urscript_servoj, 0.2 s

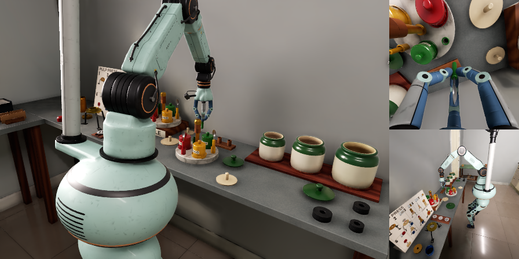R joints -13 38 91 -2 44 -20, 525 120 897, 0 0 -100, 82 57 0, 7, tips 0 -12 146, 11 6 146, -9 5 147. Torso joints 286. Base. Camera -534 -571 1322, 77 53 -36, 58 -82 2
servoj([-0.2195, 0.6644, 1.5814, -0.0404, 0.7739, -0.3562])
rq_move(242)
set_thumb([0.000, -0.012, 0.146])
set_index([0.011, 0.006, 0.146])
set_middle([-0.009, 0.005, 0.147])
set_torso([0.286])
set_base([0.000, 0.000, 0.0000])

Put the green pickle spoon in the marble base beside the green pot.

servoj([-0.2269, 0.6287, 1.6444, -0.0422, 0.7469, 0.0720])
rq_move(255)
set_thumb([0.000, -0.005, 0.143])
set_index([0.002, 0.001, 0.141])
set_middle([0.000, 0.000, 0.142])
